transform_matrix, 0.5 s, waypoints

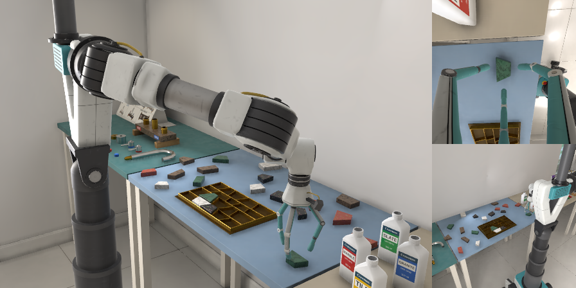R 503 -295 48, 0 0 -100, -91 42 0, 75, tips 0 -44 199, 38 22 199, -38 22 199. Base. Camera -234 -1247 752, 43 85 -31, 89 -45 0
matrix: -0.421 -0.907 -0.002 0.503 -0.907 0.421 0.005 -0.295 -0.003 0.004 -1.000 0.048; gripper: 0.075; thumb: 0.000 -0.044 0.199; index: 0.038 0.022 0.199; middle: -0.038 0.022 0.199
base: 0.000 0.000 0.000

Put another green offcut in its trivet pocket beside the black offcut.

matrix: -0.422 -0.906 -0.001 0.504 -0.906 0.422 0.002 -0.295 -0.002 0.002 -1.000 0.037; gripper: 0.066; thumb: 0.000 -0.039 0.199; index: 0.034 0.020 0.199; middle: -0.034 0.020 0.199
